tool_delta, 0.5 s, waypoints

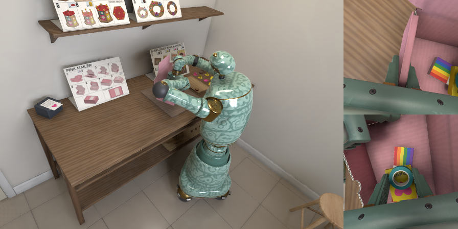R 121 858 1334, -8 98 -20, -92 0 38, 43. L 70 885 1228, -50 84 22, 39 -1 92, 9. Base. Camera 1819, 9 64 77, 99 -13 0

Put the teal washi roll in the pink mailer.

R498499506500500500513 L500500500500500500491 B500500500
